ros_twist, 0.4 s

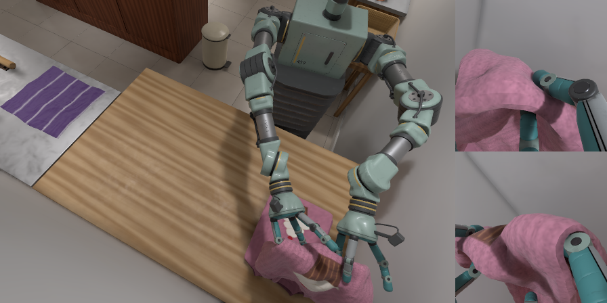R 855 33 380, 89 45 -9, 13 -44 -89, 123, tips 0 -104 134, 1 1 142, -89 51 135. L 867 155 384, 94 1 -34, 29 -54 79, 59, tips 0 10 148, 79 -46 142, -7 -9 147. Base. Camera 954 -163 1003, -45 -6 -89, -28 96 7

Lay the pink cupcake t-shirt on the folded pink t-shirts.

right_twist: {linear: {x: 0.001, y: -0.006, z: 0.000}, angular: {x: 0.00, y: 0.00, z: 0.00}}
right_gripper: {position: 0.123}
right_thumb: {thumb_x: 0.000, thumb_y: 0.000, thumb_z: 0.000}
right_index: {index_x: 0.000, index_y: 0.000, index_z: 0.000}
right_middle: {middle_x: 0.000, middle_y: 0.000, middle_z: 0.000}
left_twist: {linear: {x: 0.001, y: -0.007, z: 0.000}, angular: {x: 0.00, y: 0.00, z: 0.00}}
left_gripper: {position: 0.044}
left_thumb: {thumb_x: 0.000, thumb_y: 0.000, thumb_z: 0.000}
left_index: {index_x: 0.000, index_y: 0.000, index_z: 0.000}
left_middle: {middle_x: 0.000, middle_y: 0.000, middle_z: 0.000}
cmd_vel: {linear: {x: 0.000, y: 0.000}, angular: {z: -0.006}}
